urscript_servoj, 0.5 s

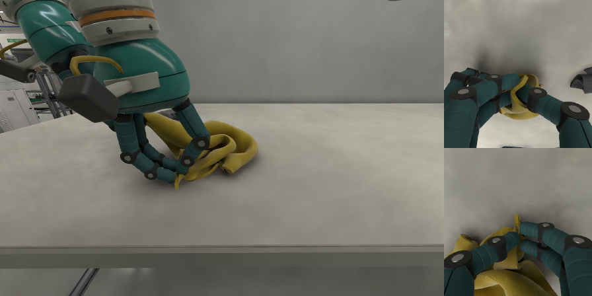R joints 112 22 -77 106 81 -99 17, 376 63 821, 14 -15 -98, 0 99 -15, 0, tips 0 -7 140, 12 10 143, -12 9 143. L joints 103 87 -77 128 -77 53 74, 432 140 872, 8 -46 -88, 98 21 -2, 0, tips 0 6 142, 12 -6 144, -12 -9 145. Torso joints 382. Base. Head 0 25. Camera 187 0 939, 91 0 -42, 0 -100 0
servoj([1.9585, 0.3845, -1.3440, 1.8517, 1.4073, -1.7248, 0.3008]) # right
rq_move(255) # right
set_thumb([0.000, -0.007, 0.140]) # right
set_index([0.012, 0.010, 0.143]) # right
set_middle([-0.012, 0.009, 0.143]) # right
servoj([1.8053, 1.5107, -1.3507, 2.2323, -1.3479, 0.9171, 1.2843]) # left
rq_move(255) # left
set_thumb([0.000, 0.006, 0.142]) # left
set_index([0.012, -0.006, 0.144]) # left
set_middle([-0.012, -0.009, 0.145]) # left
set_torso([0.382])
set_base([0.000, 0.000, 0.0000])
set_head([0.0013, 0.4356])

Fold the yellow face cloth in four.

servoj([1.9510, 0.3988, -1.3469, 1.8666, 1.4020, -1.7218, 0.3009]) # right
set_thumb([0.000, 0.014, 0.131]) # right
set_index([0.012, -0.010, 0.136]) # right
set_middle([-0.012, -0.009, 0.136]) # right
set_thumb([0.000, -0.016, 0.128]) # left
set_index([0.012, 0.012, 0.135]) # left
set_middle([-0.012, 0.013, 0.134]) # left
